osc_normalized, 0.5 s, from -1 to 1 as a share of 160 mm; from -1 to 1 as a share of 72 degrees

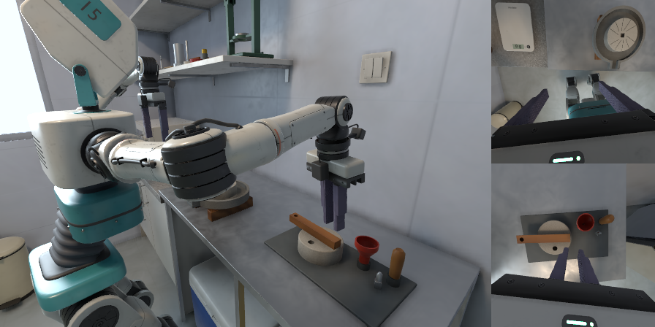R 377 -607 148, 11 -6 -99, -41 -91 1, 24. L 295 87 280, 0 -1 -100, 0 -100 1, 128. Base. Camera -119 -805 453, 68 67 -30, 70 -72 -2

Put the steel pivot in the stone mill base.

[0.114, -0.556, -0.231, -0.012, -0.045, -0.147, 0.62, 0.000, 0.000, 0.000, 0.000, 0.000, 0.000, -1.00, 0.000, 0.000, 0.000]
